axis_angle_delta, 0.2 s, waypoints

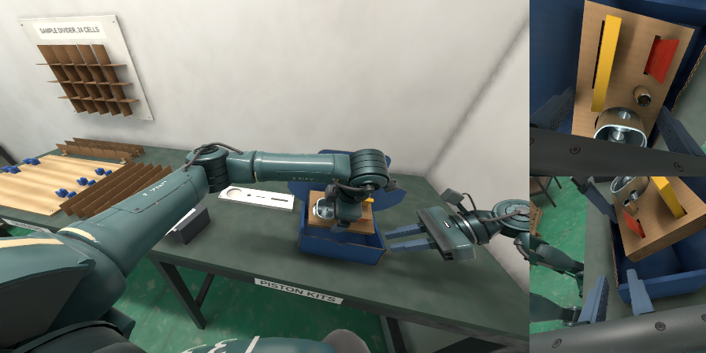R 473 -166 112, -15 80 -58, 98 18 0, 26. L 509 -22 134, 41 8 -91, -89 -17 -42, 101. Base. Head 22 36. Camera 111 32 497, 76 30 -58, 37 -93 0

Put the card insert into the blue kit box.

right position: 0.0 0.1 0.0; rotation: 0.16 -0.05 -0.99 0.1
left position: 0.4 -1.2 -0.2; rotation: 0.03 -0.87 -0.49 1.4; gripper: 9.5
